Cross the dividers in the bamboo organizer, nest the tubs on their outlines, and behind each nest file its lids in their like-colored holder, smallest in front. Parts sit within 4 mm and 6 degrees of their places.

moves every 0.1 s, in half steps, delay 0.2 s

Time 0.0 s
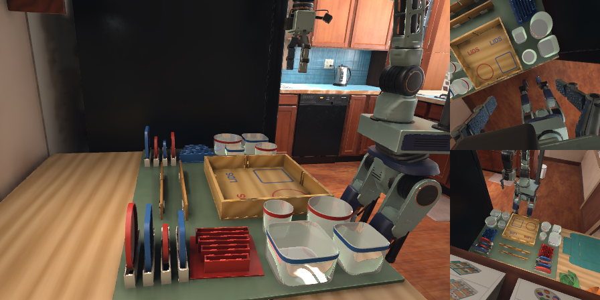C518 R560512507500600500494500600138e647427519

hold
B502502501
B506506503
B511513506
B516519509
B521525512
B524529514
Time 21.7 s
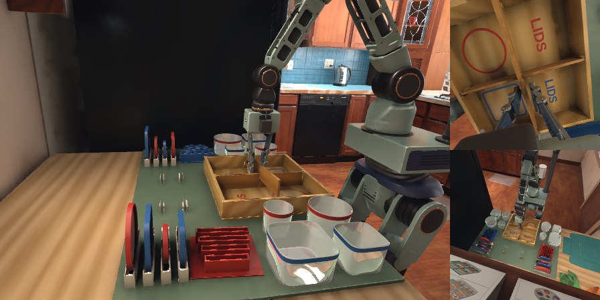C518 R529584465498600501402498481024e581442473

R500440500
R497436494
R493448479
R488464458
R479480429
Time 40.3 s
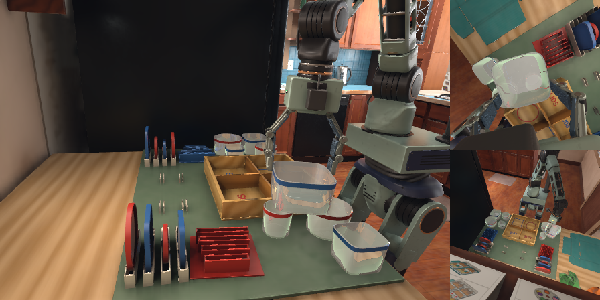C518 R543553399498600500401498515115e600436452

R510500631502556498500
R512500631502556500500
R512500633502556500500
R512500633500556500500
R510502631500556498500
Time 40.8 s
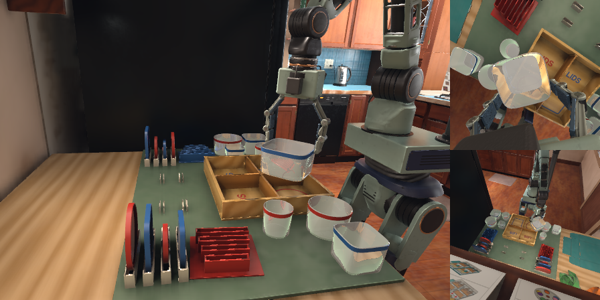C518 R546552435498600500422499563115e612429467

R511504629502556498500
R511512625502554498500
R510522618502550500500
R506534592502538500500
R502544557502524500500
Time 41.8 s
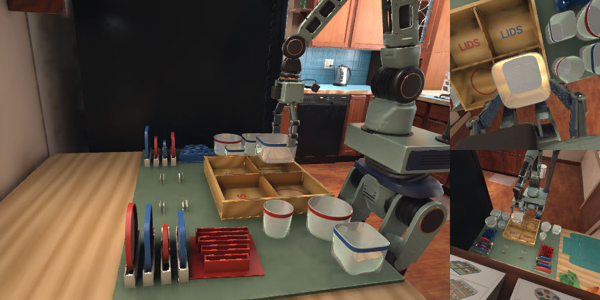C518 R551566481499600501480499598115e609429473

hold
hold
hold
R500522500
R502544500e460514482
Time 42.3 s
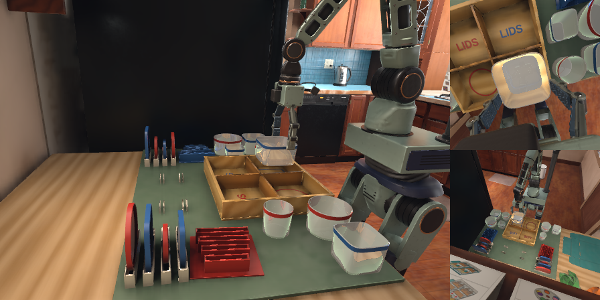C518 R551566481499600501480499598115e608429473

R500556500
R500554500
R500540502
R500524500
hold
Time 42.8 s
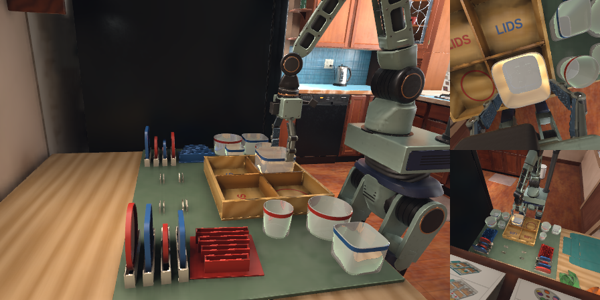C518 R551578481500600502480498598115e596434470

R502502500
hold
hold
R500500500500500500514
hold
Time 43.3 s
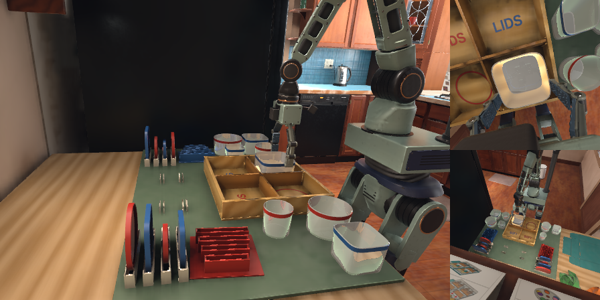C518 R551580481499600501480499598115e595434470

hold
hold
R500498500
R497486504500498500500
R490476511500496500500
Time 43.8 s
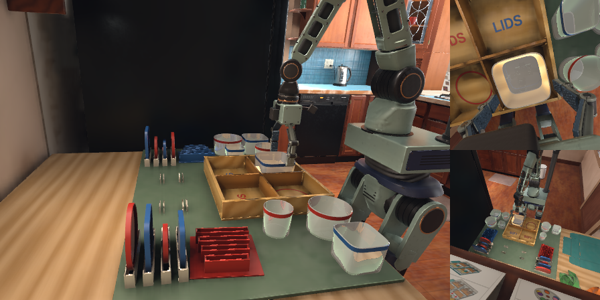C518 R551580481499600501480498598129e595434470

R473478535500488500500
R451486562500478500500
R434494586500472498500
R424496601500468498500
R419498604500466500500
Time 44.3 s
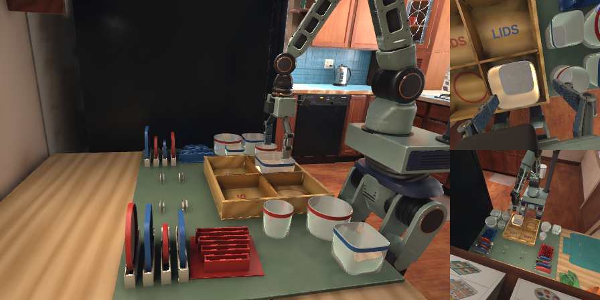C518 R543576491499600501468499595129e592436476

R421500604500464502500
R421500604500464502500
R419500604500466502500
R422502600502466502500
R429502595502468502500
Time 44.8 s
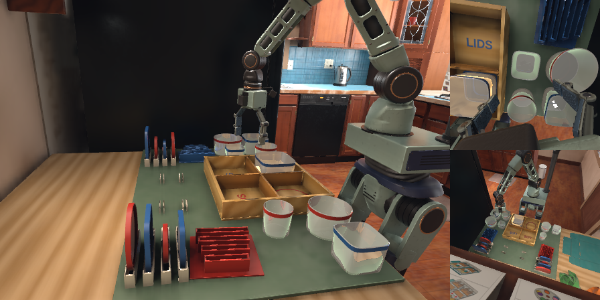C518 R522575520500600500439500579129e577446491

R446502571502476502500
R463502547502484502500
R483502522
hold
hold
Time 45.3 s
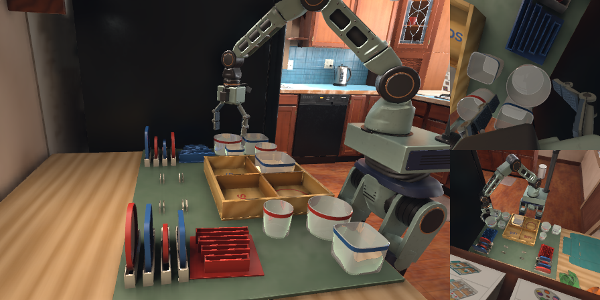C518 R507576540500600500422500563129e569456502

hold
R498512502
R498524502500498500500
R498528502
R500522502
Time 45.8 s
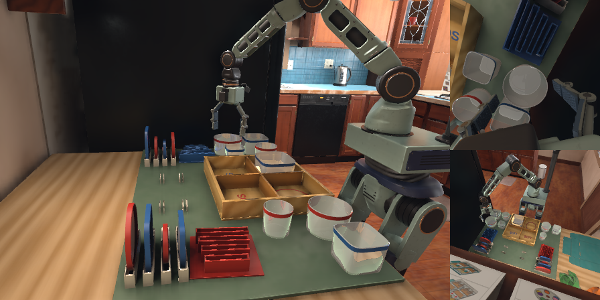C518 R507578540499600500422499563129e568457503

R500514500
hold
hold
hold
R500500500500500500481
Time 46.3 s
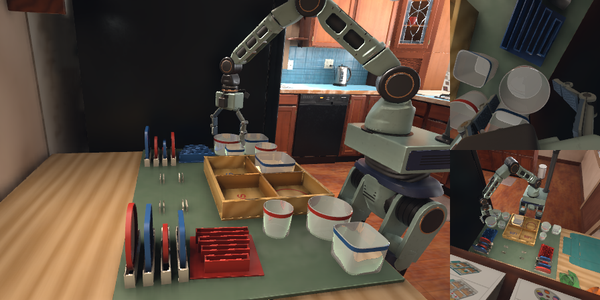C518 R506582540499600500422499562129e567459503

hold
hold
hold
hold
hold
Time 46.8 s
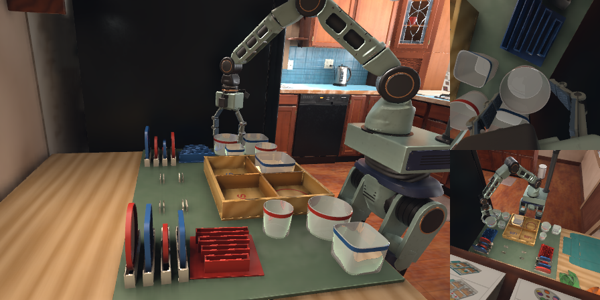C518 R506582540499600500422499562115e567459503

R500496500500500502494
R500478500
R502452498
R508424489500502498500
R513406476498506498500
R523414453498510498500
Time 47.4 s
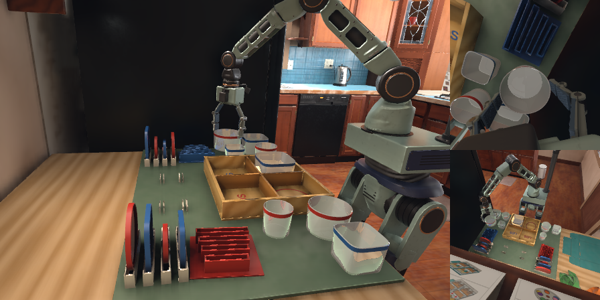C518 R507572539499600500422499563114e572454501

R533438434500514498500
R543466409500518498500
R551486394500520500500e549456440
R554496388500522500500e548462442
R554498386498524498500e551468450
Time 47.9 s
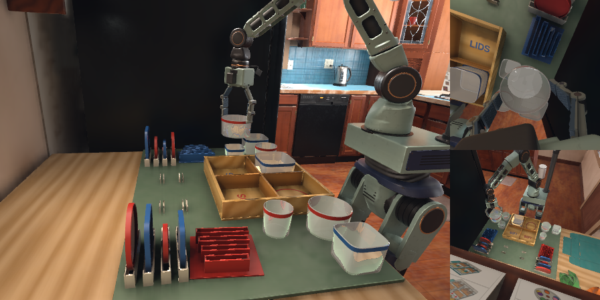C518 R516558519498600501432498573114e585440488

R554500386498524498500
R556500386498522498500
R556500385498522498500
R554500386498522498500
R554500386498524500500
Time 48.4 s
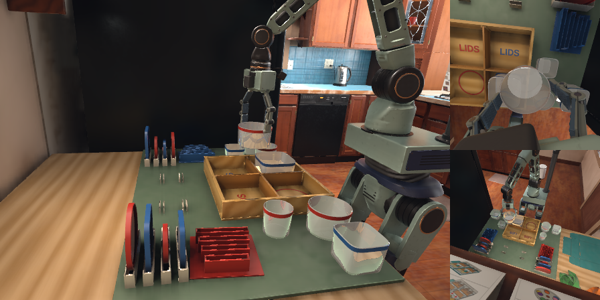C518 R533557484499600501452498588114e600432476

R554500386498524500500
R554502386498524500500
R554508388498522498500
R551518396498520498500
R543528407498520500500
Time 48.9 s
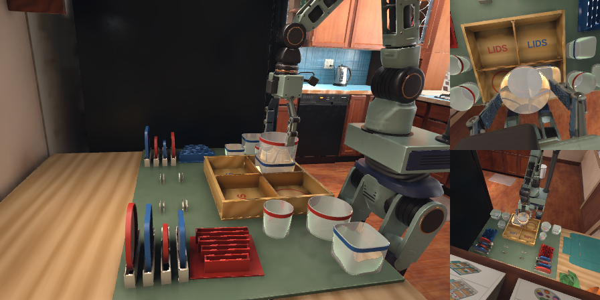C518 R546558456499600501470498595114e611429470

R529534435498514500500
R515534466498506500500
R506522489498502500500
hold
hold
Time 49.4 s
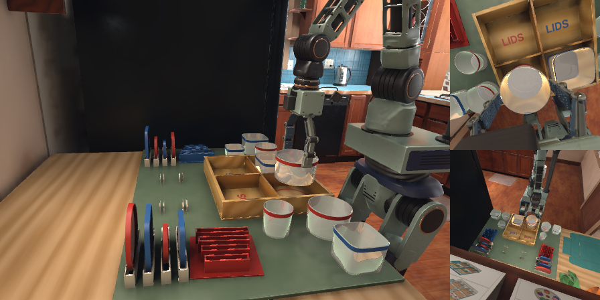C518 R553566441499600501481499598114e608430465

hold
R498520500
R498544498
R498558498
R500556500
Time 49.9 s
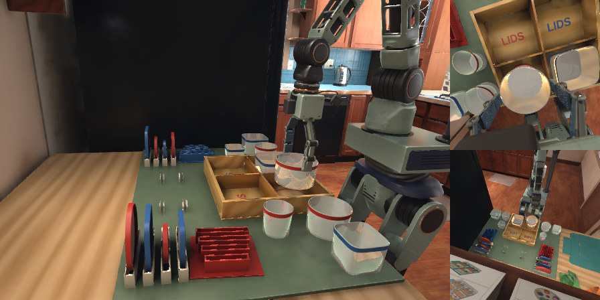C518 R553571441499600501481499598114e604432462

R500540500
R500524500
R500510500
hold
hold
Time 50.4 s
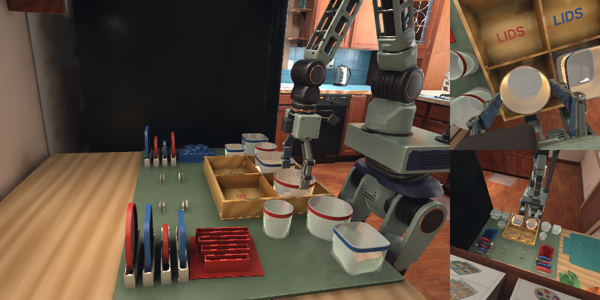C518 R553580441499600501480499598114e597435459

R500502500500500498510
hold
R500500500
hold
R500492500
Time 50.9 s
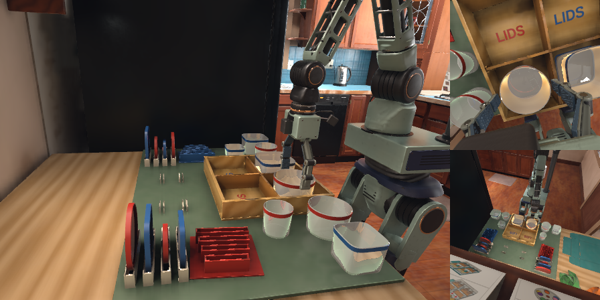C518 R553580441500600501480499598125e596436459

R500478498
R507472481
R516474454
R526484425
R536492400
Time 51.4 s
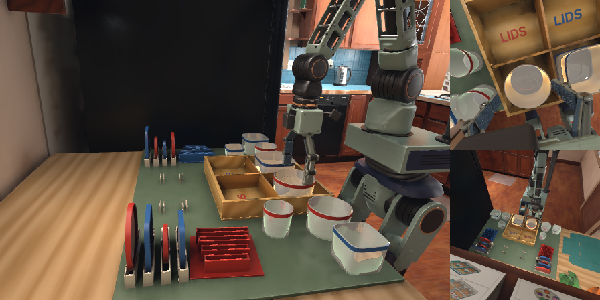C518 R555575436500600501481499598125e601434459

R539496388
R539498390
R532500410
R523500435
R513500463
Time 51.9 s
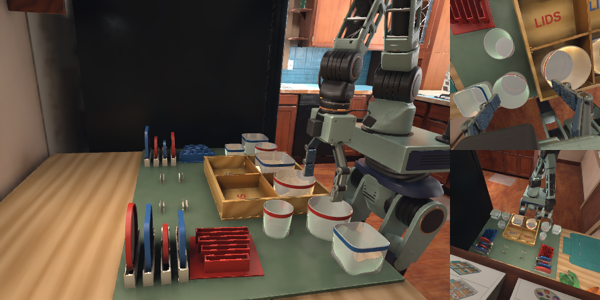C518 R564574409500600501481499598125e604436448

R506500485498500502500
hold
hold
R498500502
hold
